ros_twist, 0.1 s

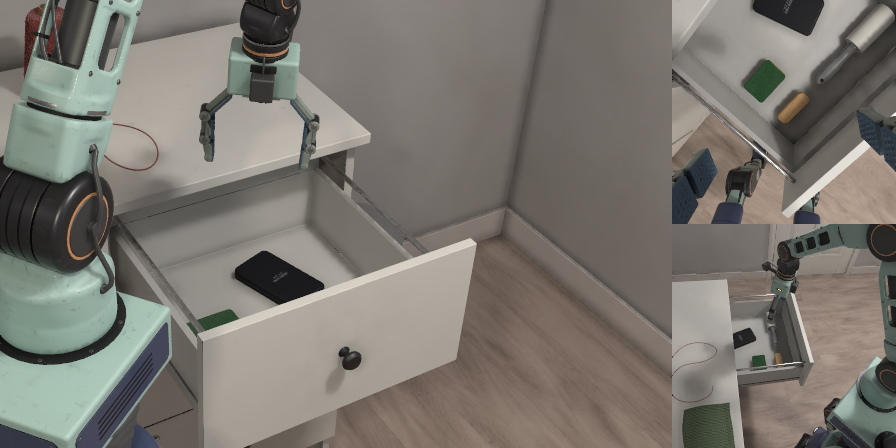R 497 -36 396, 3 6 -100, 35 -94 -5, 125. Camera -723 -554 1251, 77 24 -59, 35 -94 6

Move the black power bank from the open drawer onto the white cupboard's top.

twist: {linear: {x: 0.115, y: 0.011, z: -0.216}, angular: {x: 0.10, y: -0.16, z: 0.57}}
gripper: {position: 0.125}
